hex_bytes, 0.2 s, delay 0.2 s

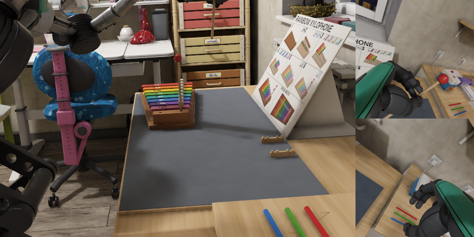R 41 25 680, 0 100 1, 100 0 5, 36, tips 15 21 124, 24 73 125, 6 72 125, -10 40 66, -21 39 60. L 82 52 1106, 4 43 -90, -100 0 -4, 2, tips 15 -38 124, 24 -55 125, 6 -55 124, -10 -41 59, -22 -41 54. Camera 403, -2 29 96, 100 5 0

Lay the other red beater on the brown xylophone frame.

7FF8008008008008009F98008008008008008008008008008008008008008008007599866E480B9C4807FFF800800800800800800800800800800800800800800800
